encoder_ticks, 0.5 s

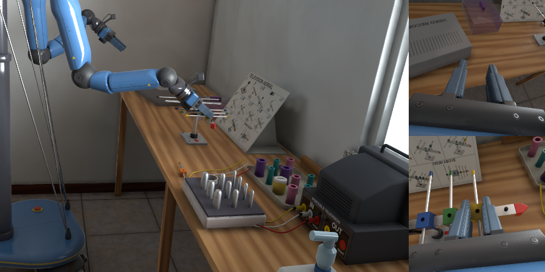R joints 43 11 94 27 -57 147, 565 -547 162, 78 -20 -59, -25 -97 0, 21. L joints 20 -2 132 42 -91 141, 504 210 285, 67 -47 -57, -58 -82 0, 34. Torso joints 736. Base. Camera -366 -1905 610, 53 79 -31, 84 -52 12
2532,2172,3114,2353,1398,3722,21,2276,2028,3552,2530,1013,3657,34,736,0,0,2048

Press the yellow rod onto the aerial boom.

2533,2173,3112,2354,1397,3722,36,2276,2028,3551,2529,1014,3656,34,736,0,0,2048
